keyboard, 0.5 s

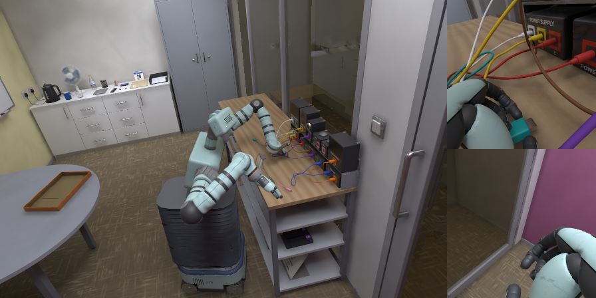R 128 771 928, 49 85 19, 37 0 -93, 13, tips 14 21 90, 14 57 91, 5 37 62. L 291 1012 1620, 56 83 8, 11 2 -99, 14, tips 14 -21 91, 14 -58 91, 5 -37 58. Base. Camera 1013, -7 49 87, 99 13 0

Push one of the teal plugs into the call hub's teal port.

R> x1 L> a20 s3 k1 q1 z3 thumb 0 -2 -1 index 0 1 0 middle 0 -1 5
